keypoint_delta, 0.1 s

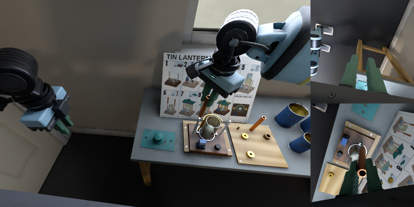R 166 334 295, 0 100 1, -52 -1 86, 14. L -273 376 222, -1 100 0, 3 0 100, 17. Base. Head 6 50. Camera 582, 0 77 64, 100 0 0

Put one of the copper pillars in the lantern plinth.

R500514503495499509509500485 L500500500 B500500500
